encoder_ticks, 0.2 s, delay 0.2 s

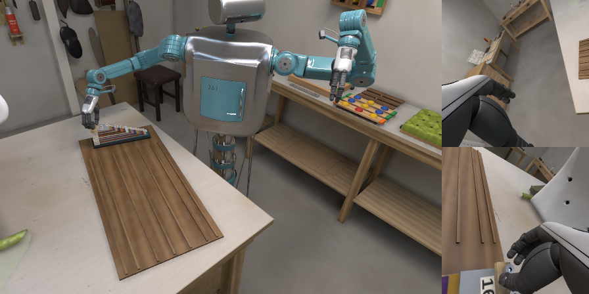R joints -49 43 55 105 77 -55 -25, 242 -589 135, 0 0 -100, 100 -6 0, 26, tips 17 27 125, 24 68 125, 6 68 125. L joints 21 88 38 122 98 -106 32, 315 411 510, 0 0 -100, -100 0 0, 96, tips 15 12 123, 21 -106 124, 4 -106 125. Torso joints 382. Base. Camera 1312 241 937, -79 -16 -59, -23 97 5
1493,2536,2671,3245,2926,1417,1764,26,17,27,125,24,68,125,6,68,125,2288,3049,2480,3431,3164,841,2410,96,15,12,123,21,-106,124,4,-106,125,382,0,0,2048

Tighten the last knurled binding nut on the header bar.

1576,2687,2605,2992,3233,1177,1140,25,16,27,125,24,67,125,6,68,125,2289,3048,2480,3431,3164,840,2410,96,15,12,123,21,-106,124,4,-106,125,382,0,0,2048
